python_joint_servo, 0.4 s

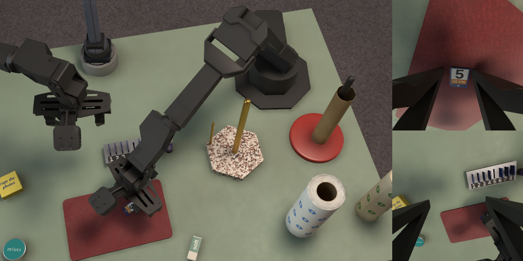R joints 64 36 44 1 100 63, 286 -4 184, -1 0 -100, -1 100 0, 66. L joints 46 31 86 2 51 -8, 416 95 19, 13 -17 -98, 79 61 0, 34. Camera 777 196 1149, -44 5 -90, 4 100 3
right.servo_j([1.114, 0.624, 0.774, 0.011, 1.749, 1.101])
right.gripper.move(0.066)
left.servo_j([0.800, 0.547, 1.493, 0.036, 0.889, -0.136])
left.gripper.move(0.034)

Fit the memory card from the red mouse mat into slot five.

left.servo_j([0.795, 0.519, 1.535, 0.057, 0.831, -0.166])
